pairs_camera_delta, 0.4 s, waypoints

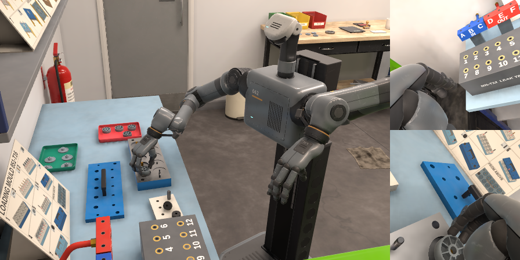R -207 155 1567, -6 88 47, -75 27 -60, 36, tips 17 20 123, 26 72 125, 6 73 125, -13 42 57. L 250 145 1022, 0 89 46, 79 -28 54, 96, tips 17 13 122, 29 -106 123, 6 -107 125, -18 -107 121. Base. Camera 928, 1 -89 -46

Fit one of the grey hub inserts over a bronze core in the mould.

R: position x=+0 y=+8 z=+4 rotation rx=-0.3 ry=+0.4 rz=-0.7 grip=-14 thumb thumb_x=+1 thumb_y=+10 thumb_z=-2 index index_x=+0 index_y=-6 index_z=-1 middle middle_x=+0 middle_y=-6 middle_z=-2 ring ring_x=+0 ring_y=-1 ring_z=+0 | L: position x=+0 y=+0 z=+0 | base forward=+0 left=+0 turn_left=+0.0
